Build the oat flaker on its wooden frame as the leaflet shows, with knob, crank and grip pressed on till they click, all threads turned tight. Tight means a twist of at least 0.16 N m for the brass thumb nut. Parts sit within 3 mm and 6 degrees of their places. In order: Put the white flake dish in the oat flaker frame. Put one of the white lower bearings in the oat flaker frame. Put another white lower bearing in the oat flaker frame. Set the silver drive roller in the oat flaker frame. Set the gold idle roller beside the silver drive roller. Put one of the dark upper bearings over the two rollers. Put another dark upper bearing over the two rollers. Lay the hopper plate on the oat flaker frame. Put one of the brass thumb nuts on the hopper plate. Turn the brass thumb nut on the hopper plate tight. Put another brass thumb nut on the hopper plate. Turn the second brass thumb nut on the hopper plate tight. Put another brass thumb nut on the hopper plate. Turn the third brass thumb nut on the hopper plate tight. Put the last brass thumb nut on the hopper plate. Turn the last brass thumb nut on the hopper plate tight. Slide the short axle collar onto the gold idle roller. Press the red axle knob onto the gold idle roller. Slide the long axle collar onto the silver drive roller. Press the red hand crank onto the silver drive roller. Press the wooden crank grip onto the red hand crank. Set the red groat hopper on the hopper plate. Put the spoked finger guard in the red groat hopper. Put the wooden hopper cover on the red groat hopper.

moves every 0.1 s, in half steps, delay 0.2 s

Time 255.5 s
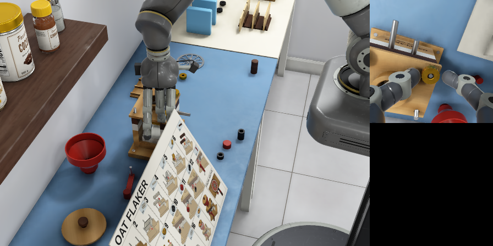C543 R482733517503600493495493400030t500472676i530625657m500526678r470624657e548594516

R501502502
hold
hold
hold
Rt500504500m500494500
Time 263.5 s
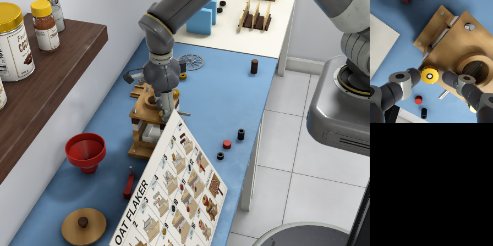C543 R482733517499600502440498580030t500472675i530625657m500526678r470625657e546595484

R501500502499388498500
R500498500500388500500
R500498500500388500500
R500500500500388500500
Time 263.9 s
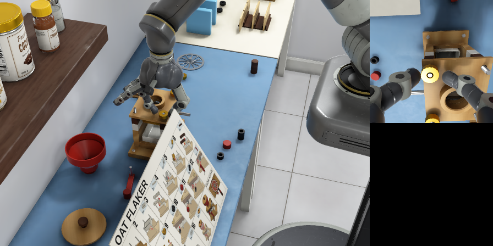C543 R482733517498600501401498517030t500472675i530625657m500526678r470625657e547592495

R500500500498390501500e505498537
R500500500499390498500
R500500500500388500500
R501502502497394499500
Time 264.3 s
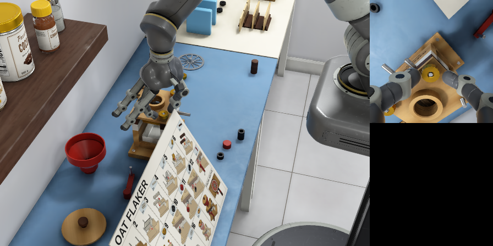C543 R482733517499600499423498436030t500472675i530625657m500526678r470625657e548591504

R499504503492402498500
R499506503488414496500
R498504501492450498500
R500502500497484499500
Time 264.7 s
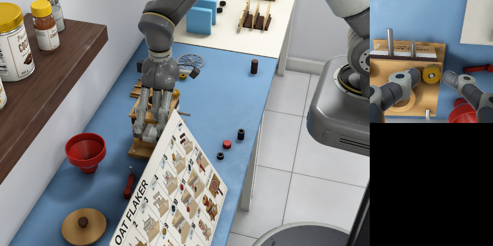C543 R482734517502600494489494401030t500472675i530625657m500526678r470625657e548593515

hold
R500500500
Rt500503500m500496500
Rt500504500m500495500
